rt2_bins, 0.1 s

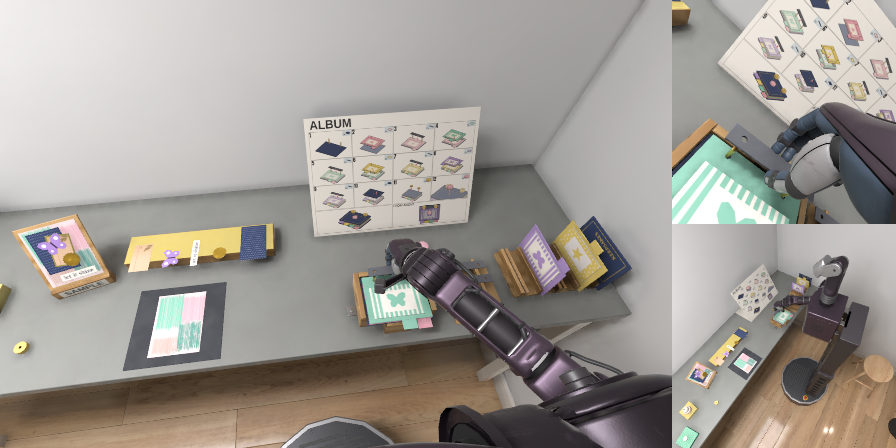R 424 -224 942, 5 0 -100, 99 -13 5, 17, tips 12 25 104, 20 54 105, 5 55 105, -9 35 50, -18 34 45. Base. Camera 121 -21 1576, 57 -14 -81, -24 -97 0

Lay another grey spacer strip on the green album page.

0 128 128 128 129 127 127 249 128 128 128 128 128 128 128 128 128 128 128 128 128 128 128 128 128 128
